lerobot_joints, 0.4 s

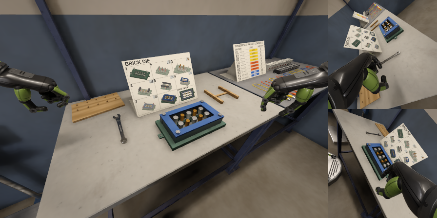R joints 100 77 -67 96 119 -92 -32, 401 -360 200, 0 0 -100, 50 87 0, 19, tips 15 23 124, 15 71 126, 7 43 74, -10 40 66, -21 40 60. L joints 98 77 -65 95 118 -92 -32, 405 357 201, 0 0 -100, -51 86 0, 13, tips 17 -27 106, 18 -67 107, 7 -44 74, -10 -40 66, -21 -39 59. Torso joints 307. Base. Camera 108 -4 438, 78 0 -62, 0 -100 0
{"right_j1.pos": 100.2, "right_j2.pos": 77.4, "right_j3.pos": -66.9, "right_j4.pos": 96.3, "right_j5.pos": 118.8, "right_j6.pos": -92.0, "right_j7.pos": -32.1, "right_grip.pos": 20, "right_thumb_x.pos": 15.4, "right_thumb_y.pos": 23.1, "right_thumb_z.pos": 124.2, "right_index_x.pos": 15.3, "right_index_y.pos": 70.6, "right_index_z.pos": 125.7, "right_middle_x.pos": 6.7, "right_middle_y.pos": 43.2, "right_middle_z.pos": 73.9, "right_ring_x.pos": -10.2, "right_ring_y.pos": 40.4, "right_ring_z.pos": 65.8, "right_little_x.pos": -21.3, "right_little_y.pos": 39.5, "right_little_z.pos": 59.6, "left_j1.pos": 98.5, "left_j2.pos": 77.1, "left_j3.pos": -65.3, "left_j4.pos": 95.3, "left_j5.pos": 118.0, "left_j6.pos": -92.1, "left_j7.pos": -32.4, "left_grip.pos": 14, "left_thumb_x.pos": 17.1, "left_thumb_y.pos": -27.3, "left_thumb_z.pos": 106.1, "left_index_x.pos": 17.5, "left_index_y.pos": -66.9, "left_index_z.pos": 107.3, "left_middle_x.pos": 6.7, "left_middle_y.pos": -43.8, "left_middle_z.pos": 73.6, "left_ring_x.pos": -9.6, "left_ring_y.pos": -40.3, "left_ring_z.pos": 65.6, "left_little_x.pos": -21.1, "left_little_y.pos": -39.3, "left_little_z.pos": 59.4, "t1.pos": 307.2, "forward.pos": 0.0, "left.pos": 0.0, "turn_left.pos": 0.0}

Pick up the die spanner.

{"right_j1.pos": 100.2, "right_j2.pos": 77.4, "right_j3.pos": -66.9, "right_j4.pos": 96.3, "right_j5.pos": 118.8, "right_j6.pos": -92.0, "right_j7.pos": -32.0, "right_grip.pos": 20, "right_thumb_x.pos": 15.2, "right_thumb_y.pos": 22.6, "right_thumb_z.pos": 124.2, "right_index_x.pos": 15.5, "right_index_y.pos": 70.5, "right_index_z.pos": 124.9, "right_middle_x.pos": 6.7, "right_middle_y.pos": 43.2, "right_middle_z.pos": 74.1, "right_ring_x.pos": -10.4, "right_ring_y.pos": 40.4, "right_ring_z.pos": 65.3, "right_little_x.pos": -21.0, "right_little_y.pos": 39.6, "right_little_z.pos": 59.7, "left_j1.pos": 98.4, "left_j2.pos": 77.2, "left_j3.pos": -65.2, "left_j4.pos": 95.4, "left_j5.pos": 118.1, "left_j6.pos": -92.1, "left_j7.pos": -32.4, "left_grip.pos": 14, "left_thumb_x.pos": 17.0, "left_thumb_y.pos": -27.2, "left_thumb_z.pos": 106.1, "left_index_x.pos": 17.5, "left_index_y.pos": -66.9, "left_index_z.pos": 107.3, "left_middle_x.pos": 6.7, "left_middle_y.pos": -43.8, "left_middle_z.pos": 73.8, "left_ring_x.pos": -9.6, "left_ring_y.pos": -40.3, "left_ring_z.pos": 65.7, "left_little_x.pos": -20.8, "left_little_y.pos": -39.3, "left_little_z.pos": 59.4, "t1.pos": 307.2, "forward.pos": -12.6, "left.pos": 33.5, "turn_left.pos": 10.9}
